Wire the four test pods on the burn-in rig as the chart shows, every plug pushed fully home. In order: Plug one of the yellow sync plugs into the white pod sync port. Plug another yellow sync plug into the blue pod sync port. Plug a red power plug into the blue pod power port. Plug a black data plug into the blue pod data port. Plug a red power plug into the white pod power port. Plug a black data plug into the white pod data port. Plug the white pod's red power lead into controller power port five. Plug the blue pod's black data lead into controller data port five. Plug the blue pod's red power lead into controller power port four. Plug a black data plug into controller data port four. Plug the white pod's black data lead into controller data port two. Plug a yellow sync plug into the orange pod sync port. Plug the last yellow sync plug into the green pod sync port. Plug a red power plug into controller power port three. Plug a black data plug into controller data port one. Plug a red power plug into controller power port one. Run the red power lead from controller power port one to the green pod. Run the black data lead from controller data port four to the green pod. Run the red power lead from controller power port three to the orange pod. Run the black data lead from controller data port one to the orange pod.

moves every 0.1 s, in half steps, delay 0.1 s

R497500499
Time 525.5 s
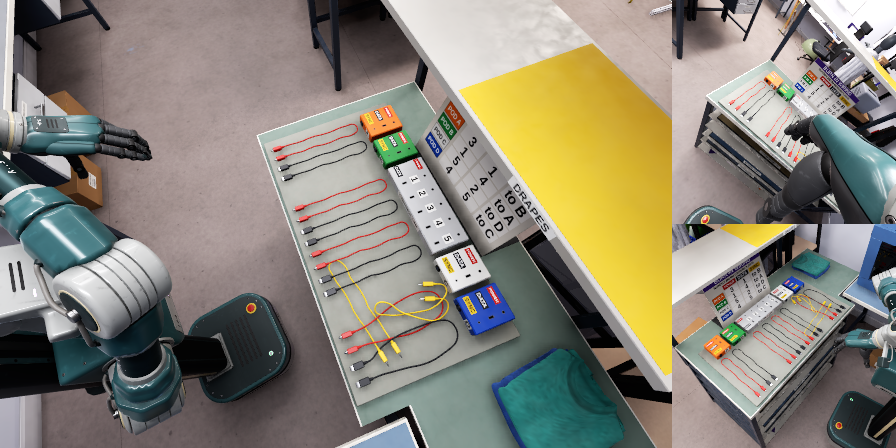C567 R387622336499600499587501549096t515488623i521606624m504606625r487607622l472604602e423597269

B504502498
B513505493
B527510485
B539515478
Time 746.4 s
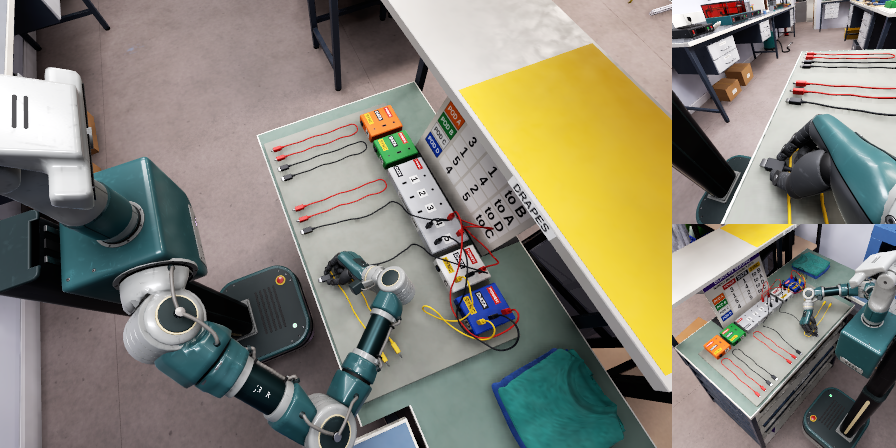C567 R482721300436574480469499595003t516533625i516560627m506544572r490540564l479539557e483672219

Rm500500497r500500497
Rm500500497r500500497l501501498
Rm500500497r500500497l500500498
R495502498
R495496498m500500497r500501497l500500498
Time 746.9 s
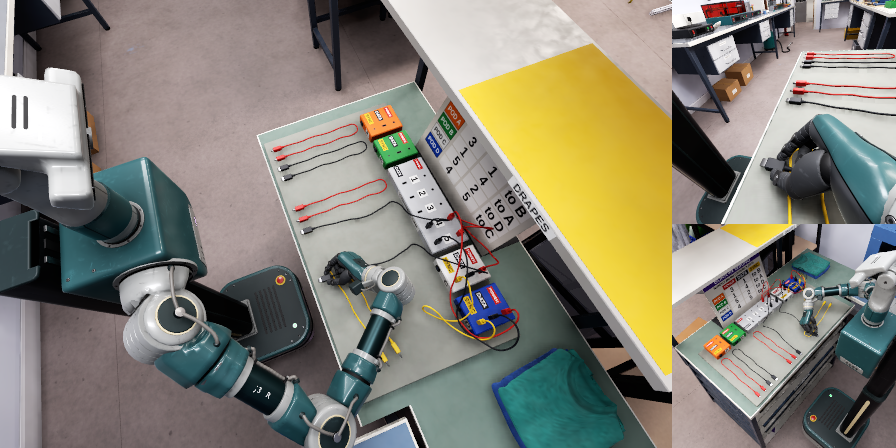C567 R482721300436574480469499595003t516533624i516560627m506544568r490540560l479540554e482672218

R497482499500504496500
R503464505500508491500t501514495i503483494m500500497l500501499
R509448513500514484500t500510497i501488496r499501499l500501499
R513438520504522477500t501508498i501490497m500501498
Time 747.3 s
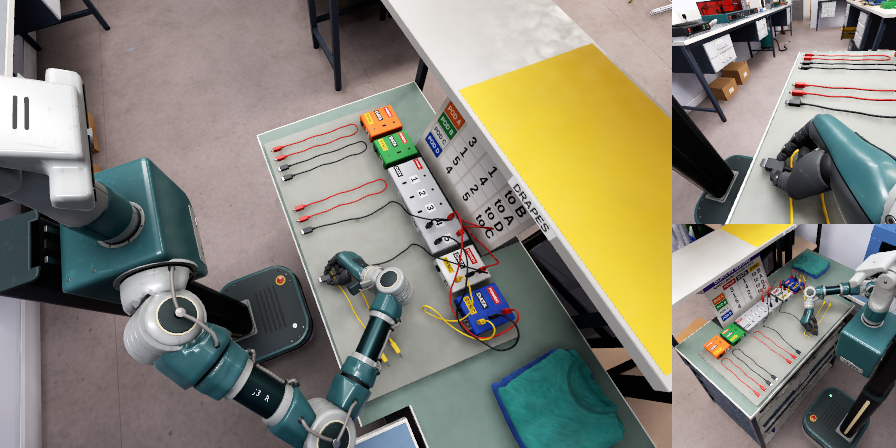C567 R482718300438576481471500596004t516533624i516559627m507544565r490541557l479540552e482670216

R518434524504530470500t501509498m500501500r499501500l500501500
R522434531504534466500r500501500
R527440538502536462500t501510497
R534450545500536462500
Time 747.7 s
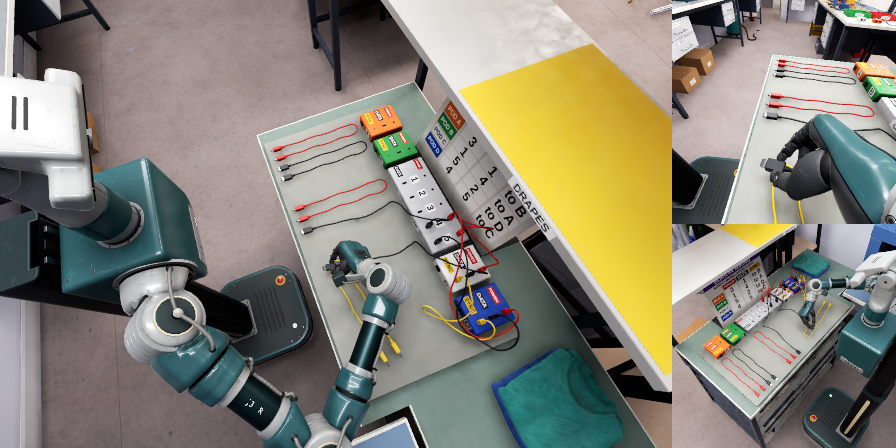C567 R487706305452587494491502600005t515532625i516559627m507545564r490542557l478541552e482663210

R538458552496536463500
R541464558492536465500
R544466560492536464500
R547468561491536462500t501511497i501489496
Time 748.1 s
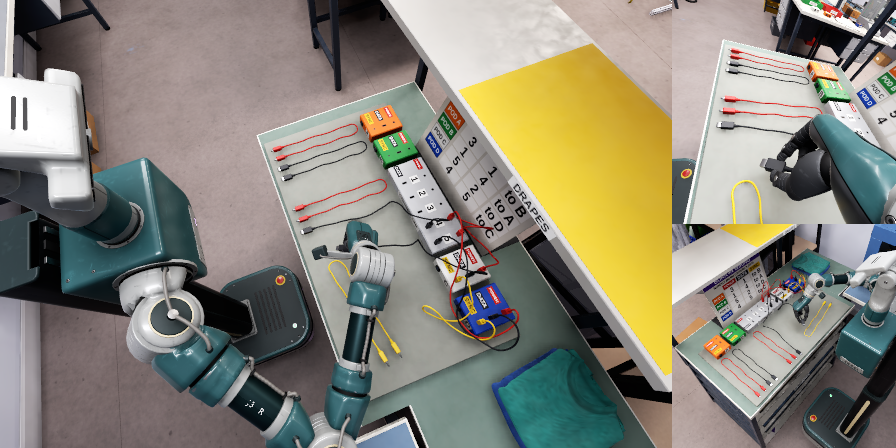C567 R496697316476597500517504598005t516532624i516559627m507545564r490542557l478541552e486660213

R547470561491536462500t502513497i502487496m500500499
R548474563489536463500t501515496i502485495l500500499e544494581
R550478566485536465500t502516495i503484495r500501499
R554484571482536467500t502517494i503482493
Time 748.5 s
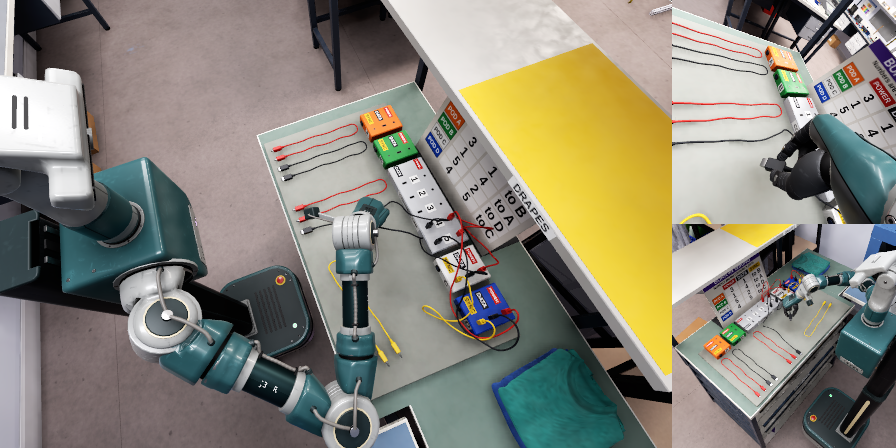C567 R507691328501600496542503591004t516533625i515560626m507545563r490542557l478541552e494659227

R556494574477536470500t502518494i503481493
R560502577473536471500t502517494
R561506578471536472500l500501500
R563508577471536472500
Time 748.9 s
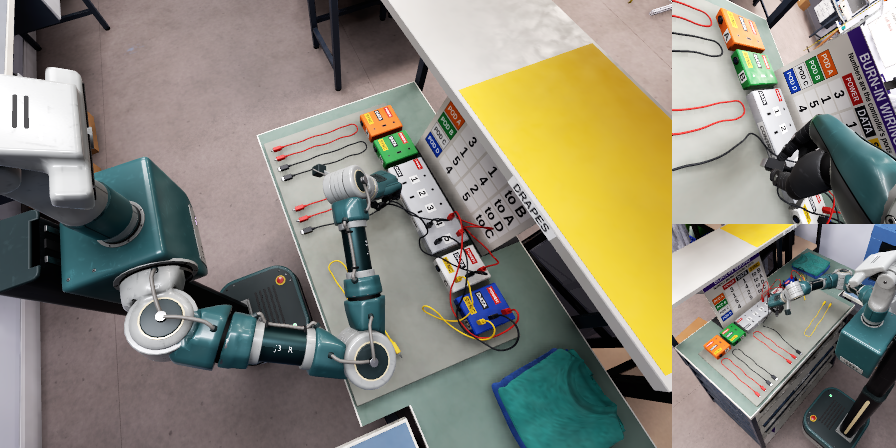C567 R520689343520596479564504577004t516533625i515559626m507545563r490543556l478541551e502657253

R562510576472536474500
R561512574472536474500e482470642
R555518563471534477500
R547528545472532479500
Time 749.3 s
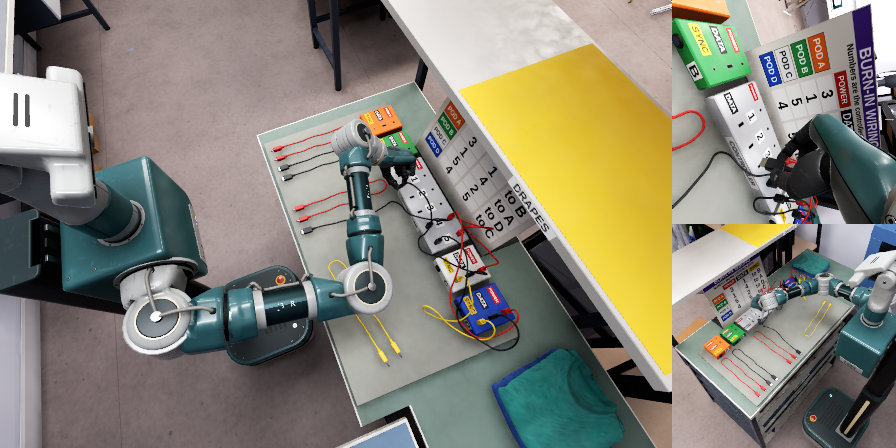C567 R534690358528585455582504557004t516533624i515559626m507545563r490543556l478542551e501652282

R535540522477526483500
R522552499482520487500
R515554485485516493500
R510548481488510495500
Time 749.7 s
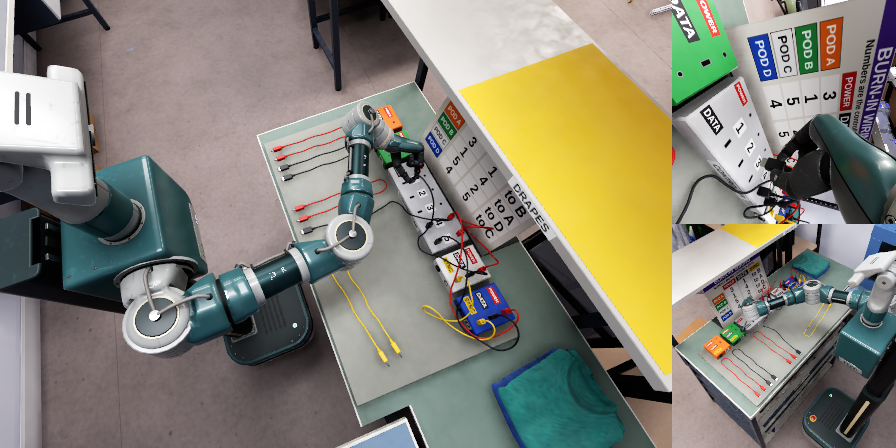C567 R542697363527572436592500540004t516533624i515559626m507545563r490543556l478542551e494652301

R504534486494506497500t501516495i503483494
R500520491t501511497i502488496
R498508496t500508498i501490497
R498504496t500509497r500500501l501499501
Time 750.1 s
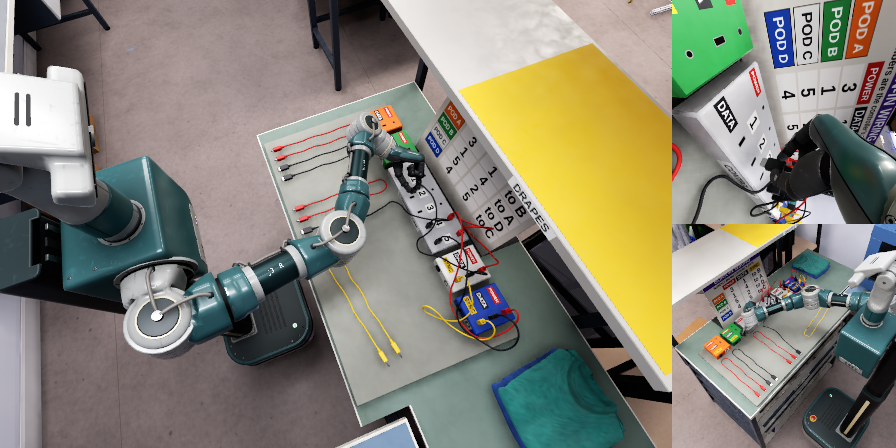C567 R543704360525568431594500535004t516533625i516559626m507545563r490543556l478542551e491655304

Rm500500501r500499501
Rt501510497
hold
hold
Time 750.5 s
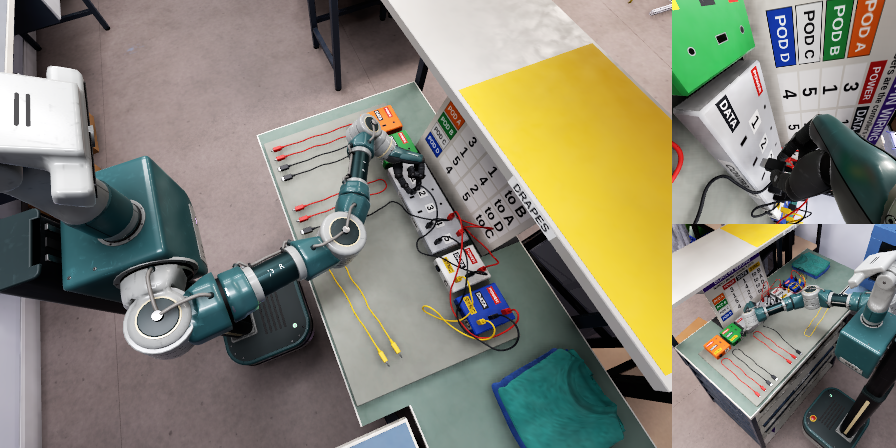C567 R543705360525568431594500535005t516532624i515559626m507545564r490542557l478541552e491655304

R497498499
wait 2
R498504496496498500500
R498510496491496500500
R499514498491496500500
R497514499493496499500
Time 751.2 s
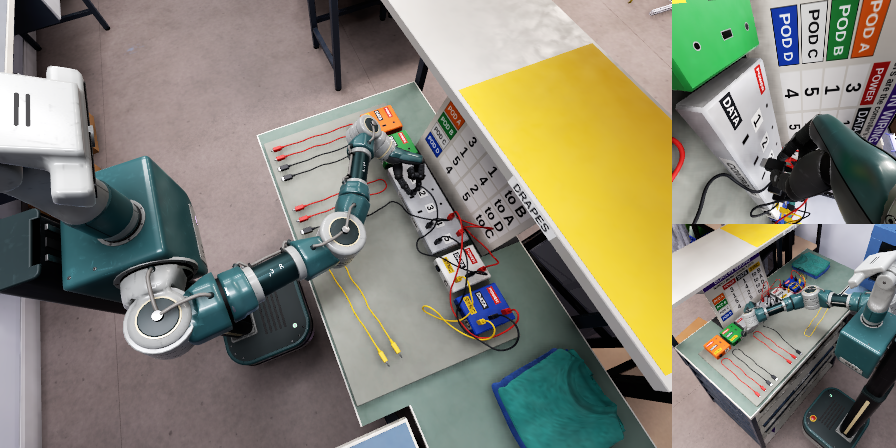C567 R543705359526566429593501536005t516532624i515559626m507545564r490542557l478541552e491656304

R499512498
R499508498
hold
Rt502511497i502490497
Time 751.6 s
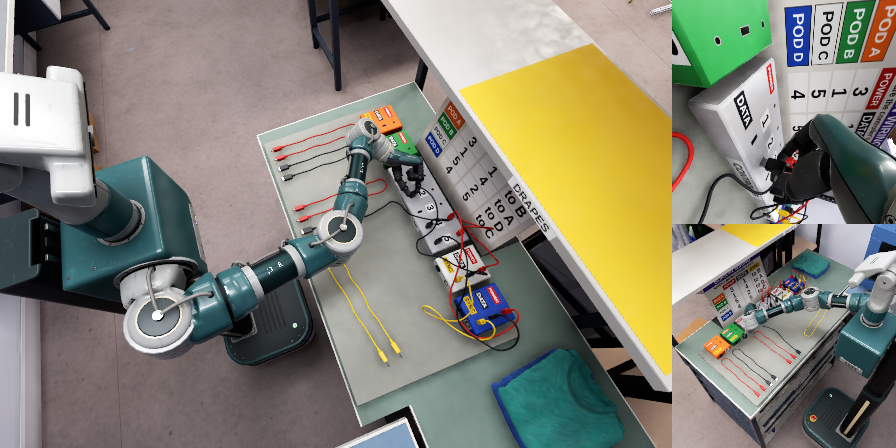C567 R544708359528564428593502537005t515532624i515560626m507545564r490542557l478541552e490657305

Rt502512497i502488497
Rt502514496i502486496m500500499r500501499
Rt503515496i503484495l500501499
Rt503518494i503479492
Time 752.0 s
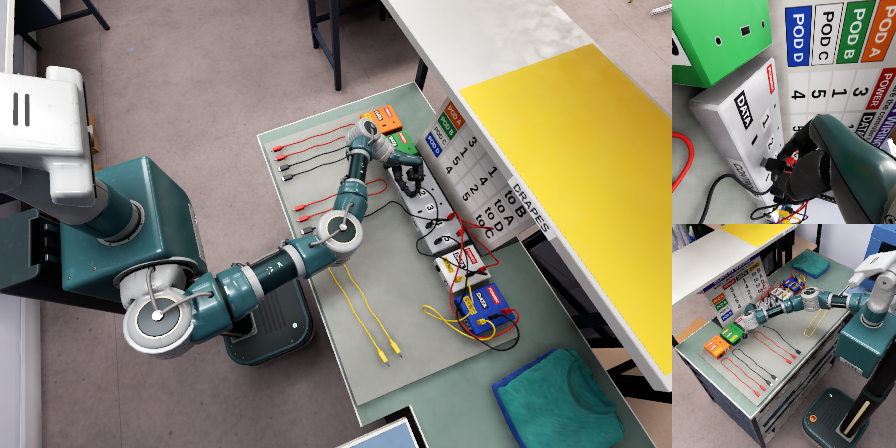C567 R544708359528564428593502538004t515533624i515560627m507545564r490543557l478541552e489657305

R497504499t504527489i505471487
R495506498500502500500t505528488i506471486
R495510498
R494512497500504500500t505527489
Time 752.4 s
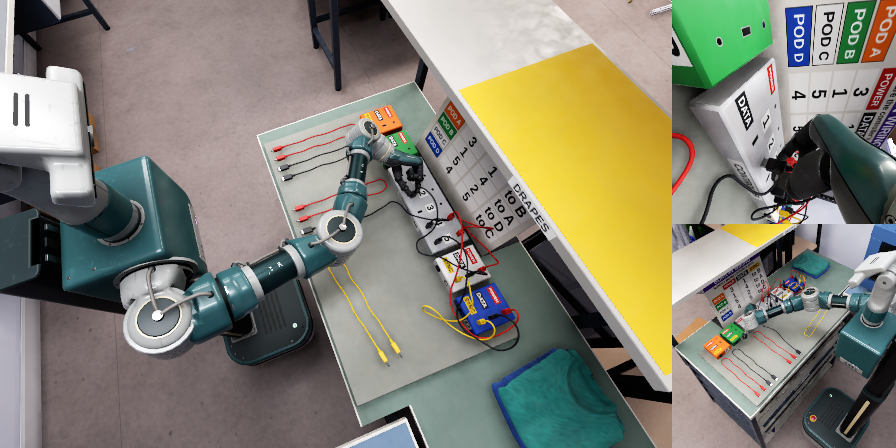C567 R543708359527563428593502537003t515534624i515560627m507545563r490543556l478542551e489657305

R494512497
R492514498501502502500
hold
hold
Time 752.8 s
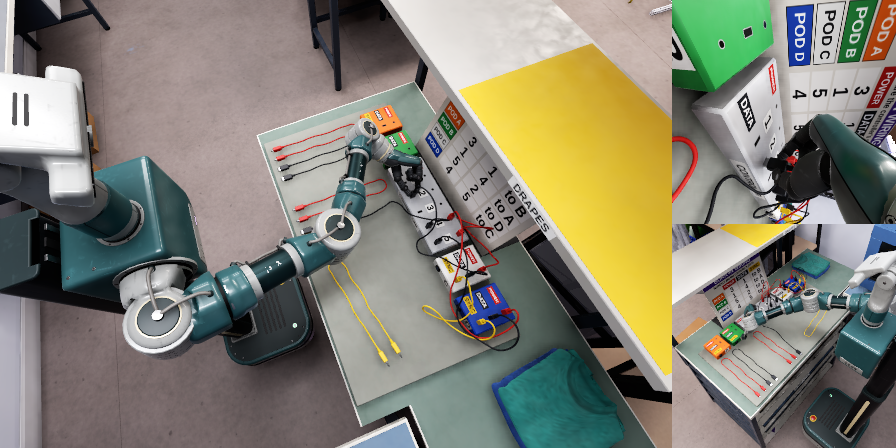C567 R543709360527563428593501536003t514535624i515561626m507545563r490543556l478542551e488658306

hold
R494512494t507532485i508463481
R494514494t507534483i508461479
R493516492
R493518492
R493520492
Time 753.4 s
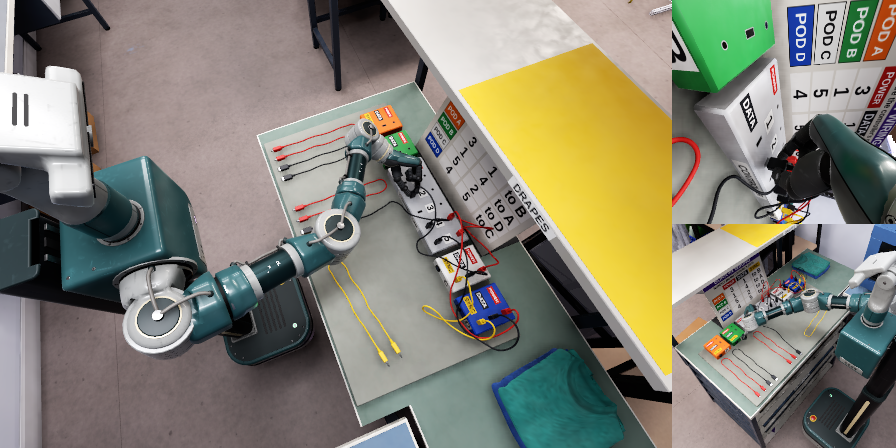C567 R543709360527564428593501536002t514536624i515561627m507545563r490543556l478542551e488658306

R493520492
Rt505533484
hold
hold
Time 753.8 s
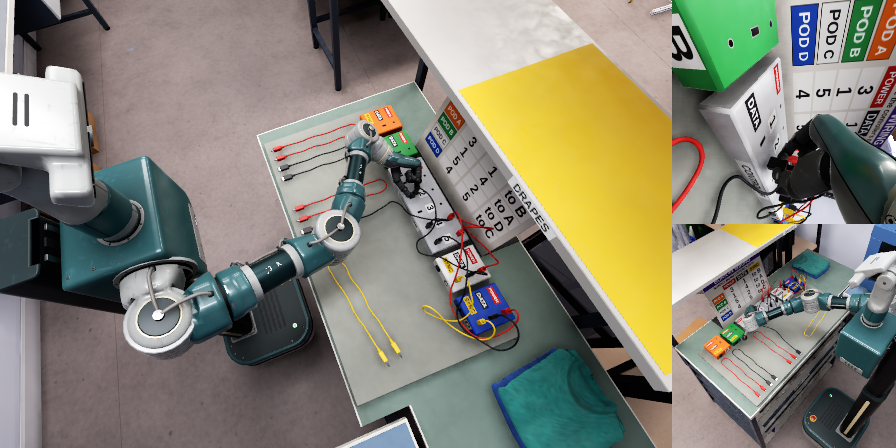C567 R543710359527564428593501536002t514536623i515561627m507545563r490543556l478542551e488658306

R496504497t503518493i504478492
R497498499t501500500i500499500
R497498499t500499500i500501500
R497498499t500499500i500501500
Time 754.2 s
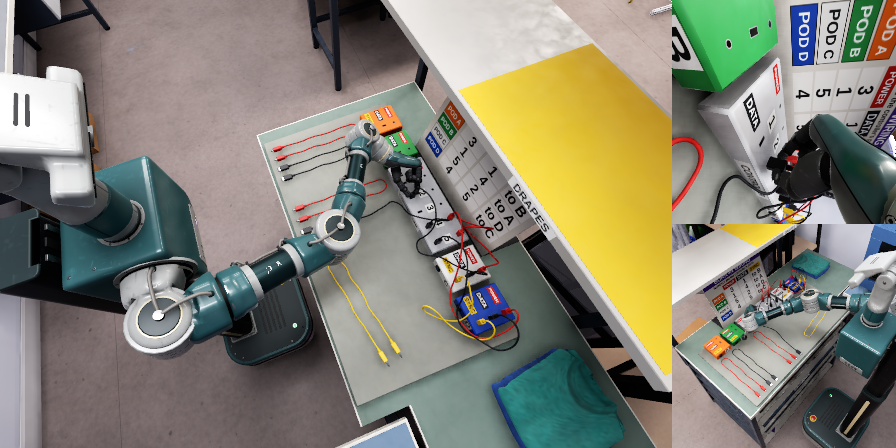C567 R543710359526564428593502535004t515534624i515562627m507545563r490543556l478542551e488658306

R497498499t500499499i500501499
Rt500498499i500502499
Rt500494500i499505499m500498503r500498503l500498503
Ri499503499m500497505r500499503l500499503
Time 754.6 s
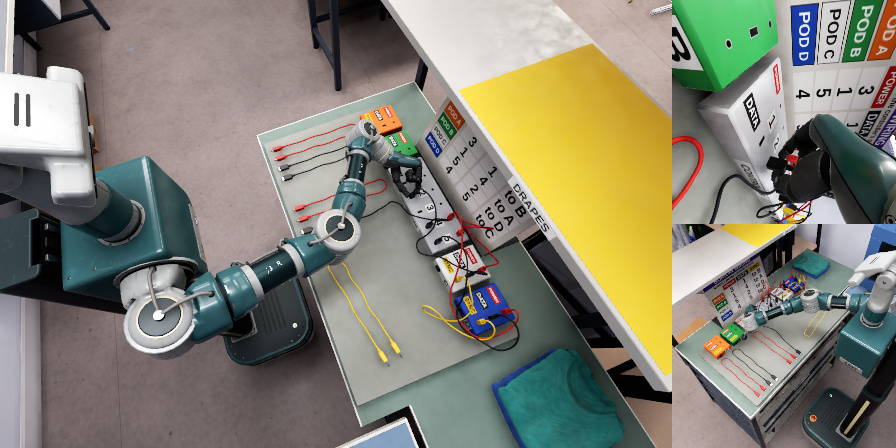C567 R543710359526564427594502535008t514532623i515565626m507545563r490543556l478542551e488658306

Rt501497501i500500499m500499507r500498506l501498506
Rr500499504l501500503
Rm500500503r500500504l500500503
Ri500499500m500500502r500500502l500500502
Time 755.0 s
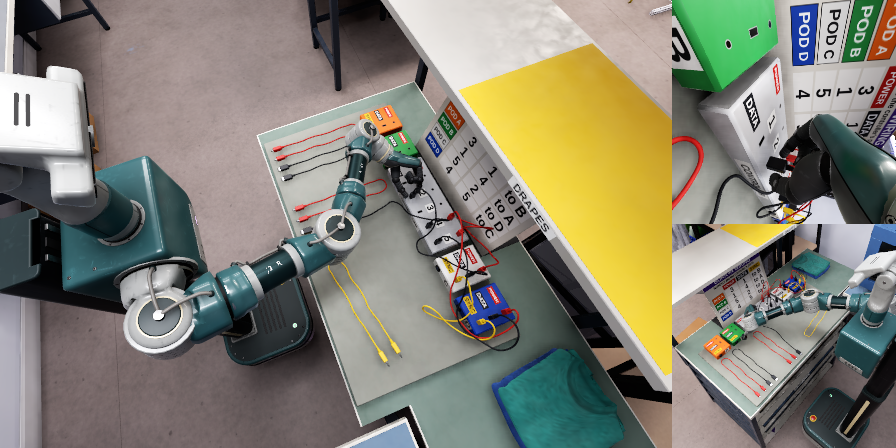C567 R543710359526564427594502535012t515528624i515567625m507543570r490541562l478540556e488658306

Rm499500502r500500502
Rm499500502r500500502
Rr500500502l500500501
R496494505m500501502r500499501
R492488511
R487478514500498500500l501499501
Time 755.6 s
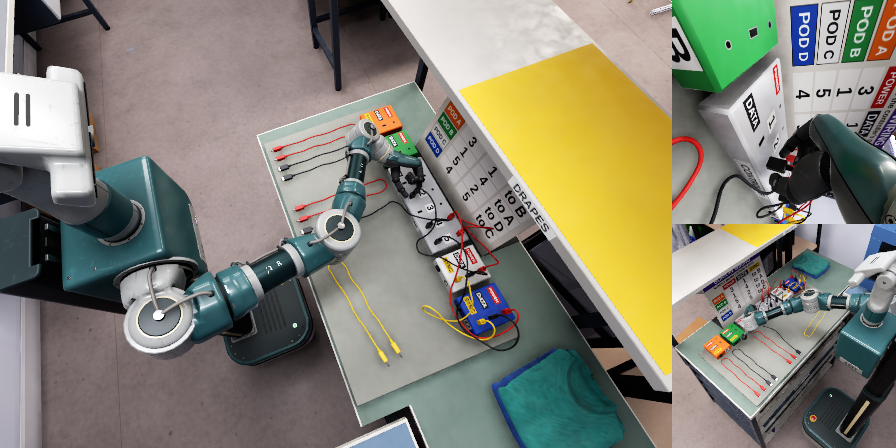C567 R543710360526564427594502535011t515528624i515566625m506542573r490541566l478540559e488658307

R482470510503492501500t500499500e513482491
R477460492506480503500
R472454470507470505500
R469454447508464507500
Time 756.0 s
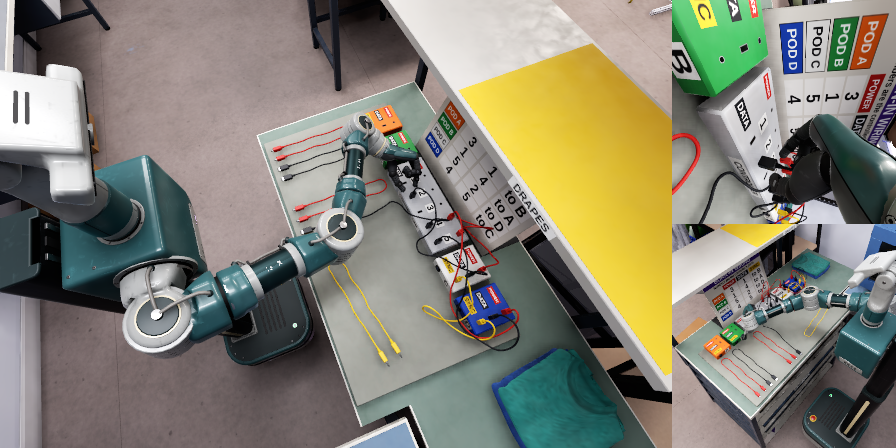C567 R540704362530566431591502542012t515527624i515566625m506543574r490540566l479539560e491655303

R467452436511458508500
R467454427512454509500
R467458422510452510500
R469466423508450511500e517478352
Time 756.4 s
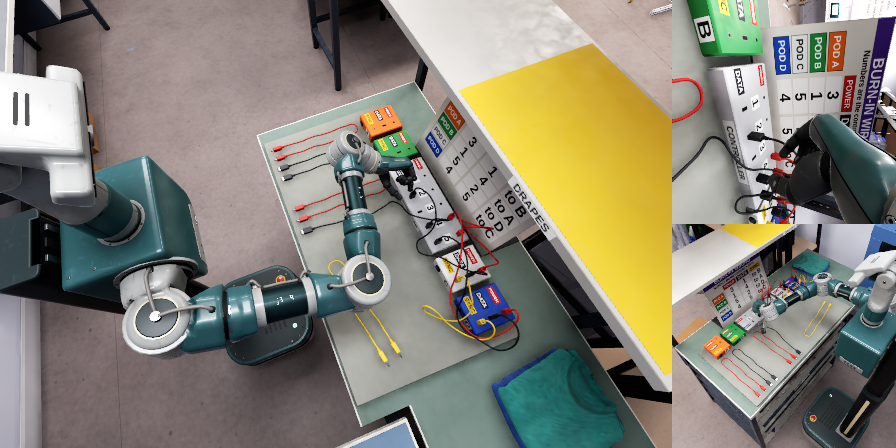C567 R534695350545572447575503567013t515527624i515566625m506543574r490540566l479539560e502653276

R476476427506448515500e504476352
R482486430504448516500e490476357
R486494432502448517500
R488498432502448517500
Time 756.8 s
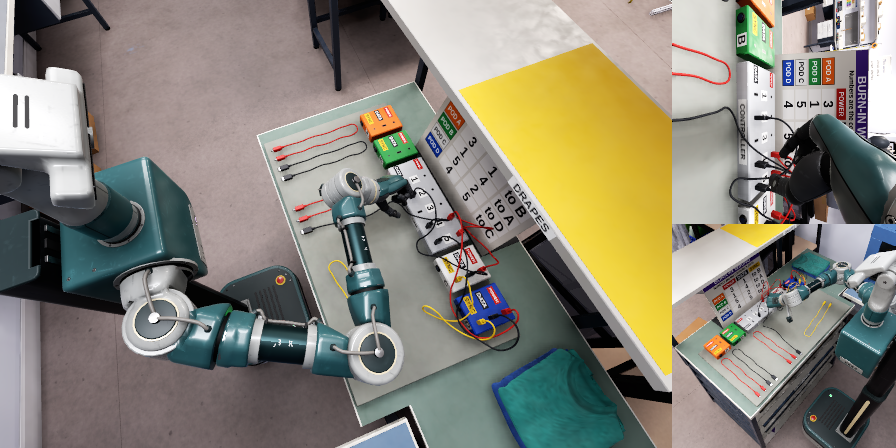C567 R530690336553579469546504589013t515527624i515566625m506543574r490540566l479539560e504648246

R489498433503448519500
R490498432503448519500
R491498434505448518500
R491498434504448516500
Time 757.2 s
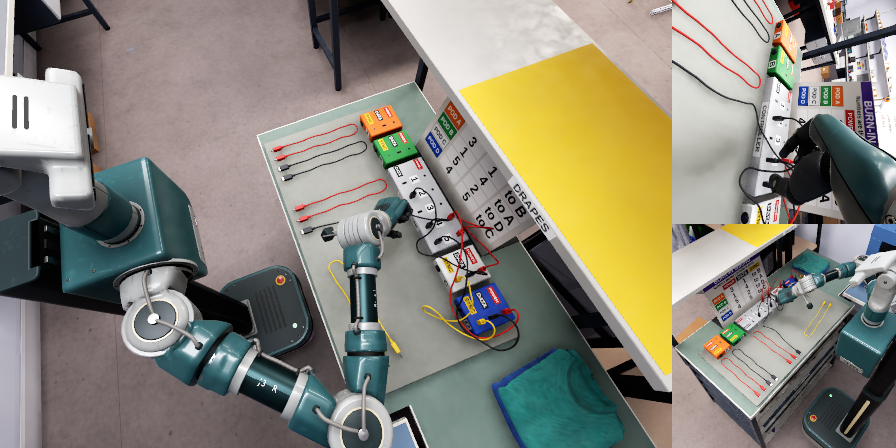C567 R528690322550586490510506599013t515527624i515566625m506543574r490540566l479539560e496643222

R494498435502448517500
R497500436500448516500
R499502439497450515500
R501504443494448515500
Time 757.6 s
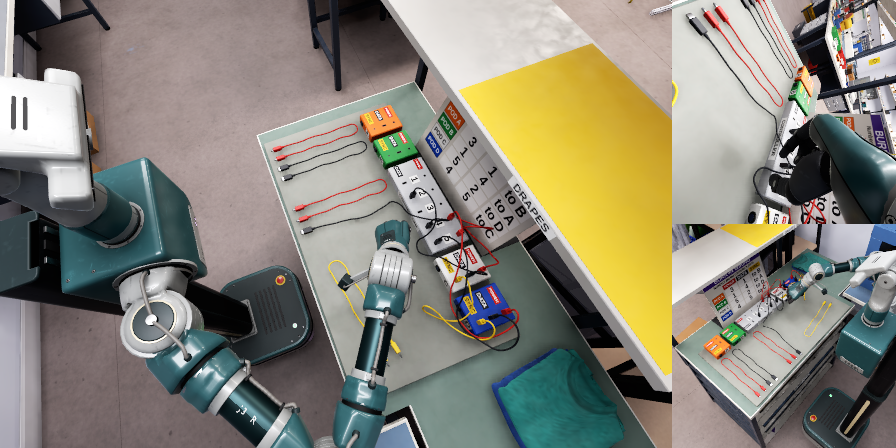C567 R527690309540591508473504596013t515527624i515566625m506543574r490540566l479539560e487638207

R500506445490448515500
R500508445489448513500
R500508445488448511500e512498514
R500508445488448511500
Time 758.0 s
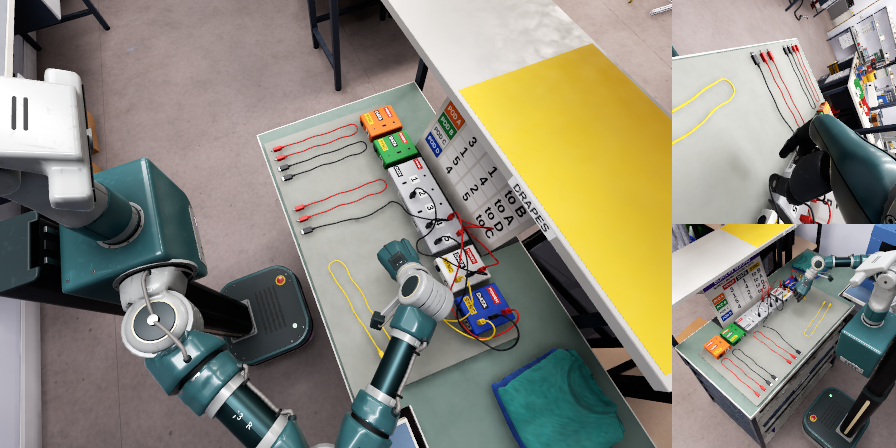C567 R526692298527595514440505580013t515527624i515566625m506543574r490540566l479539560e486639206

R500506445486448512500
R500508445486448512500
R501508447486448512500
R500514445485448510500
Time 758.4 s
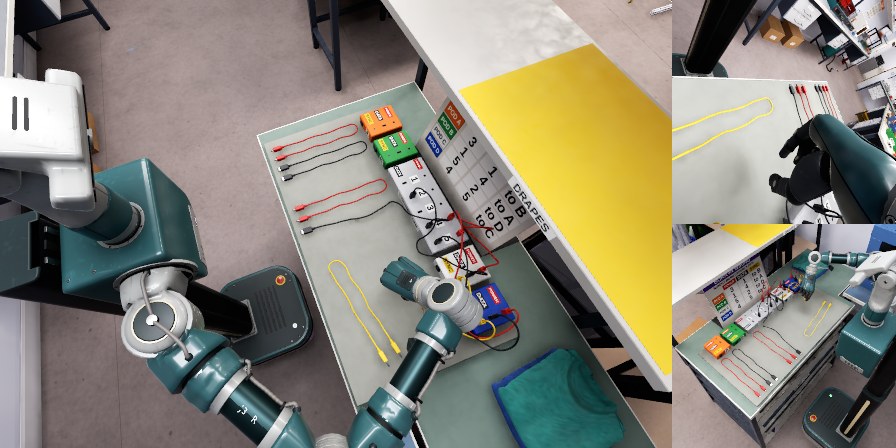C567 R526693286514598514415504552013t515527624i515566625m506543574r490540566l479539560e489639209

R497518445484448509500
R494522444483448507500e513498520
R492528443481448503500e511496517
R491532441482448501500
